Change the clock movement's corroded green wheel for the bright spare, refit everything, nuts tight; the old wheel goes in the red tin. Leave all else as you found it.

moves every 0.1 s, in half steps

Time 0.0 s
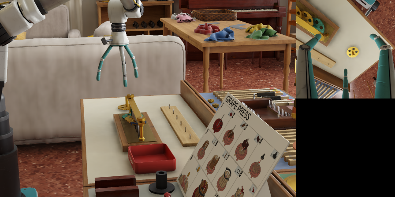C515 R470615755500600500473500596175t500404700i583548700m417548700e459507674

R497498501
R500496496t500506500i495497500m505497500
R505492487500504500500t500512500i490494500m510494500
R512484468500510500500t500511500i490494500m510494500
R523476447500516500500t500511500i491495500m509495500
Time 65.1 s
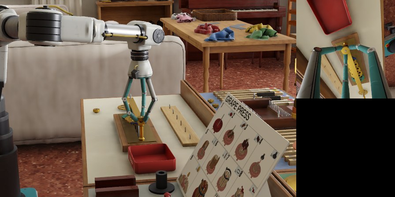C515 R493626653500600500418500557022t500483699i515508700m485509699e428540593

R497496503500348500500
R497496503500348500500i486492495
R497496503500346500500
R497496503500346500500e497502497
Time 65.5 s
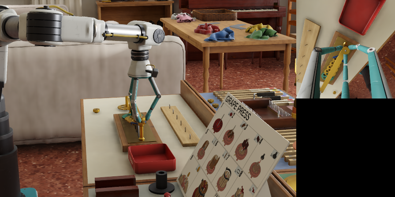C515 R493626653500600500402500479022t500483699i515508699m485508699e428540593

R497496503500346500500
R497496503500346500500
R497496503500346500500
R497496503500348500500e499498497
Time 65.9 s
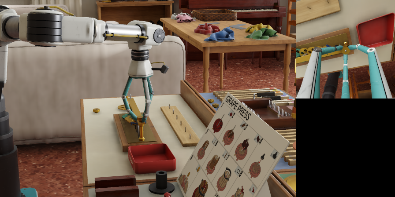C515 R493626653500600500450500414022t500484699i515508699m485509699e428540593

R497496501502348501500
R497496501502348501500
R497496501500346500500t500508498i488492496m512495496
R496496500500346500500t500506498i491493497m510496497
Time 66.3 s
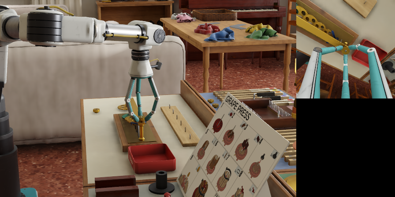C515 R493626653500600500529500404022t500483699i515509699m484509699e428540593

R496496500500346500500e502500501
R497496501500348500500t500507498
R497496501500348500500
R497496501500348500500
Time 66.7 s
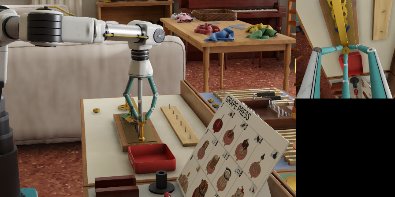C515 R493626653500600500590500456022t500483699i515508700m484509699e428540593

R497496501500346500500e502500501
R497496501500354500500
R497496501500392500500
R497496501500436500500
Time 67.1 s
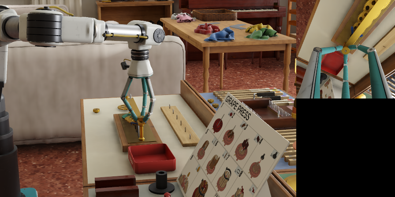C515 R493626653500600500595500531022t500483699i515508700m484509699e428540593

hold
hold
hold
hold
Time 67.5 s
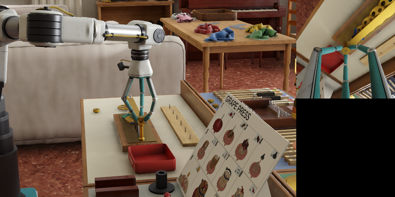C515 R493626653500600500591500542022t500483699i515508700m485509699e428540593

R499496502500504500500t500505499i492496498m508497498
R499496502500506500500t500502499i497499499m503499499
R499496502500510500500t500499500i501500500m499500500
R499498502500520500500t500499500i501501500m499501500
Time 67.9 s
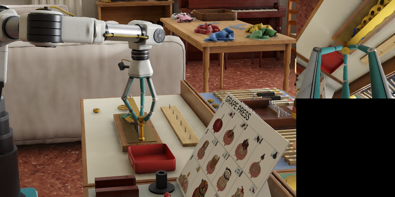C515 R493626653499600500592501539025t500481699i517508700m483509699e428540593

R497498501500556500500t500499500i501501500m498501500
R497498501498596499500t500498500i502502500m498501500
R497498501498626499500t500497500i503502500m498501500e497498497
R497498501498642499500
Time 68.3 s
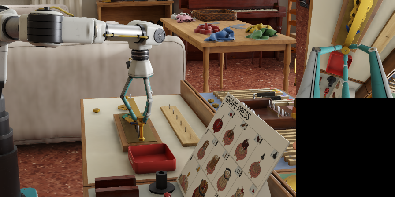C515 R493626653499600500600501491031t500478699i520510700m481511699e428541593

R497496501500648500500m499501500
R497496501500650500500t500499500i501501499m499501500
R497496501500650500500e497496497
R497498501500652500500i500501500
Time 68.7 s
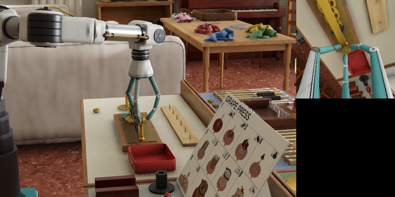C515 R493626653499600500562501422034t500477699i521511699m480512699e428541593

R497496501498652499500
R497498501498652499500
R497498501500650500500
R497498501501650498500e497500497
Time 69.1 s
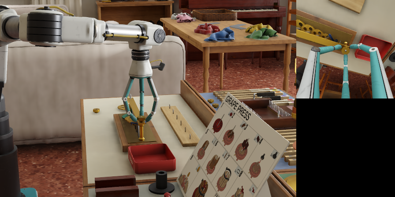C515 R493626653499600500486500401034t500477699i520512700m480512699e428540593

R497496501501652498500
R497496501498652499500
R497498501500652500500
R497498501500652500500e502500501
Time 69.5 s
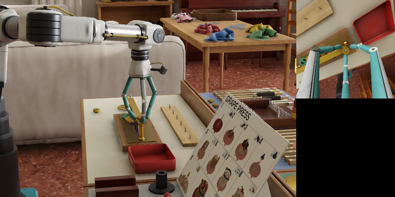C515 R493626653500600501418500443034t500477699i520512700m480512699e428540593

R497498501500652500500
R497496501500652500500
R497496503500650500500e502496501
R497496501500650500500
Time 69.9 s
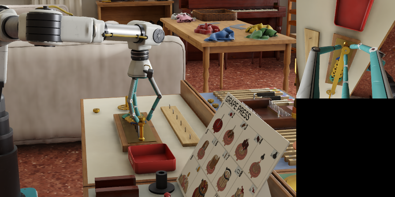C515 R493626653500600500402500520034t500477699i520512700m480512699e428540593

R497496501500650500500
R497496501500652500500
R497498501499652502500e504498501
R497498501500652500500
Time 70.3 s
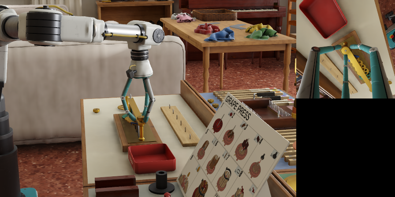C515 R493626653500600500447500585034t500477699i520512700m480512699e428540593

R499496502500652500500
R497498501500652500500
R497498501500650500500e504496501
R497498501500644500500t500503500i497498500m502499500
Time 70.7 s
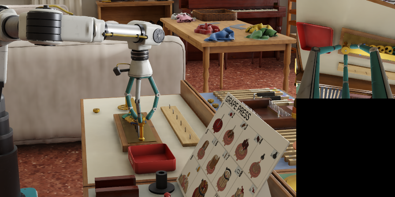C515 R493626653500600500526500597034t500477699i520512700m480512699e428539593

R497496503500608500500t500505500i495497500m504497500
R497496503500568500500t500505500
R497496501500530500500t500505500i495497500m504498500
R497496501500500500500t500499500i495497500m501500500
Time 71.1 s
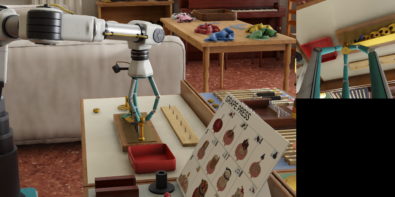C515 R493626653500600500560500580024t500482700i516509700m484510700e428539593

R497496501500454500500t500502499i497498499m503498499
R497498501500408500500t500507497i492496496m508495497
R497498501500374500500t500510497i490494495m510493496e501498498
R497498501500356500500i491493496m509495497
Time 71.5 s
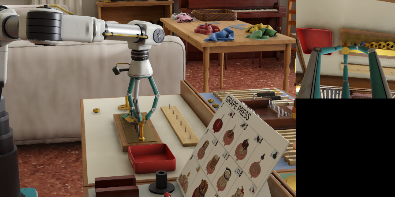C515 R493626653500600500517500599022t500483699i514510699m485509699e428539593

R499496502500350500500t500508498i492492497
R499496502500348500500
R499496502500348500500i492491497
R497496501500346500500e499500497
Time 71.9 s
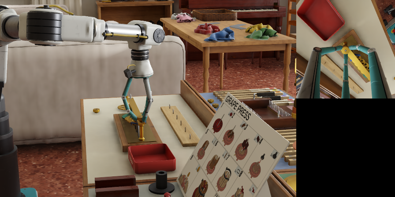C515 R493626653500600500440500580022t500483699i515509699m485509699e428539593

R497496501501346498500
R497496501501346498500
R497496501501348498500
R499496502500348500500
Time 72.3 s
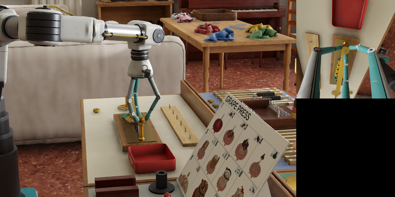C515 R493626653500600501401500510022t500483699i515509700m485509699e428540593

R499496502500346500500m507494497e504498501
R499496502500346500500
R499496502501346498500i491490496m508493497
R499496502501346498500
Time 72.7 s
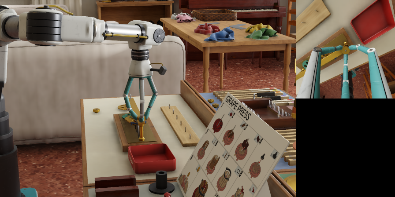C515 R493626653500600500425500434022t500483699i515509699m485509699e428540593

R497496501501346498500t500508498m509493497
R499496504500346500500t500509497i489489495m511492496e502502501
R499496504500348500500t500511497i488488494m513491495
R499496504500348500500
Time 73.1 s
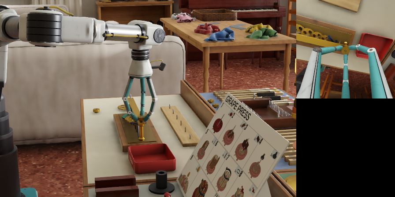C515 R493626653499600500498500400022t500483699i514509699m485509699e428540593

R497496503500348500500i489488495e502502501
R497496503500346500500
R497496503500346500500
R497496503500346500500e497500497
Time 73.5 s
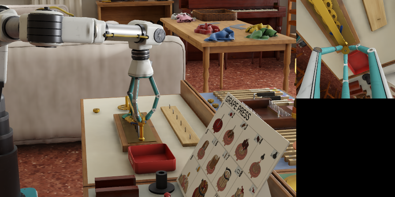C515 R493626653499600500572500430022t500483699i514509699m485509699e428541593

R497496501500346500500
R497496501500348500500
R497496501500348500500e502498501
R497496501500354500500
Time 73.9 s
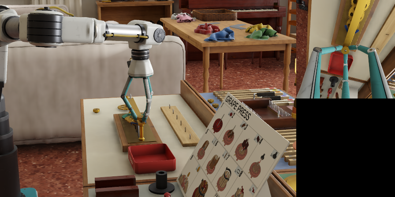C515 R493626653500600500600500505021t500482699i514509699m485508699e428541593

R497496501500392500500i489487495m512492496
R497496501500436500500t500507498i494490497m507495498
hold
Rt500508498
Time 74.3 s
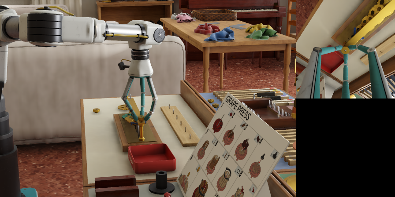C515 R493626653500600500591500541022t500482699i515508699m485509699e428540593

Rt500509497
hold
Rt500507498i494493497m505496498
R497496501500504500500t500502499i498498499m502499499
R497496501500506500500t500499500i501500500m499500500
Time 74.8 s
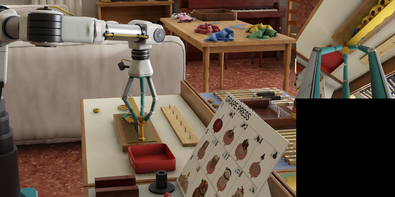C515 R493626653500600500591500541024t500481699i516509699m485509699e428540593

R497496501500510500500t500499500i501500500m499500500
R497498501500520500500t500498500i502500500m498501500
R497498501500554500500t500498500i502501500m498501500
R497498501500594500500t500497500i503502500m497501500
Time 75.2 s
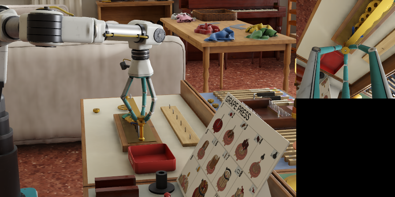C515 R493626653500600500597500525029t500479699i518510700m483511699e428540593

R497496501500624500500m497501500e497500497
R497496501500638500500
R497496501500644500500i501501500
R497498503500646500500
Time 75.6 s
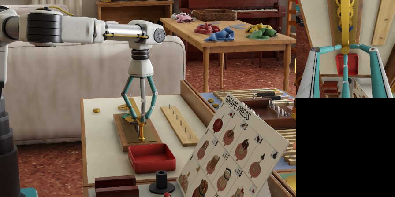C515 R493626653499600500589501454033t500477699i520511700m480511699e428540593

R497498501500648500500e497498497
R497498501498648499500
R497496501498648499500
R497496503500648500500
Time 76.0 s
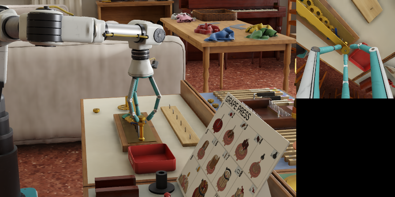C515 R493626653500600500529500404034t500477699i521511700m480511699e428540593

R497498501500648500500e497498497
R497498501500648500500
R497496501500648500500
R497496503500648500500
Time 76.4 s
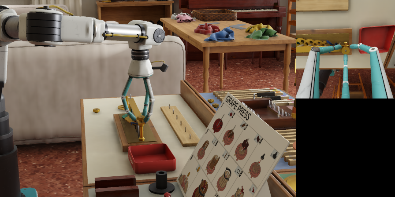C515 R493626653500600501452500412034t500477699i521511700m480511699e428540593

R497496501498648499500e497498497
R497498501498648499500
R497498501498648499500
R497498501500648500500
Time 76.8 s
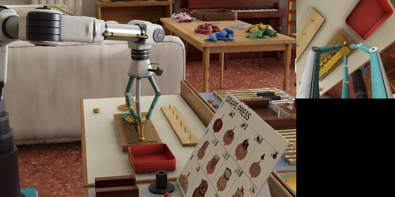C515 R493626653500600500404500473034t500477699i521511700m480511699e428540593

R497496501500648500500e502500501
R497496501500648500500
R497496501500648500500
R497498501500648500500e502496501
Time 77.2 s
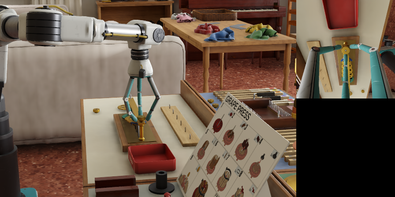C515 R493626653500600500414500550034t500477699i521511700m480511699e428540593

R497498501500648500500
R497498501500648500500
R497496503500648500500
R497498501500642500500t500502500i497499500m502499500e504498501
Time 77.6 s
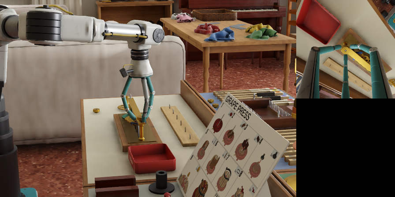C515 R493626653500600500476500597033t500477699i521511700m480511699e428539593

R497496501500608500500t500504500i495498500m504498500
R499496502500566500500t500504500i495497500m504498500
R497498501500528500500t500504500i495497500m504498500
R497496501500500500500t500504500i499500499m504498500
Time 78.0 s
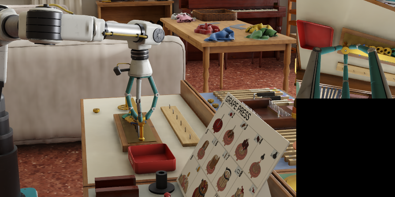C515 R493626653500600500512500599025t500481699i517509700m484509700e428539593

R497496501500454500500t500500501i498499499m500499500
R497496501500408500500t500504499i492496498m505496498
R497498501500374500500t500508497i488493496m510494496
R497498501500358500500i490493497m511496497e499502497
